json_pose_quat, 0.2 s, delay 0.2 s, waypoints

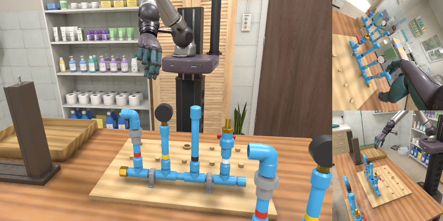R 650 64 1084, 28 -15 -95, 76 64 12, 63, tips 15 8 125, 24 86 125, 6 86 125, -10 41 66, -21 39 59. Base. Camera 1358 402 1243, -87 -35 -35, -36 93 -3
{"arm": {"position": [0.650, 0.064, 1.084], "rotation": [0.160, 0.425, 0.891, -0.010], "gripper": 0.063, "thumb": [0.015, 0.008, 0.125], "index": [0.024, 0.086, 0.125], "middle": [0.006, 0.086, 0.125], "ring": [-0.010, 0.041, 0.066], "little": [-0.021, 0.039, 0.059]}, "base": [0.000, 0.000, 0.000]}

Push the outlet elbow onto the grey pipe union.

{"done": true}
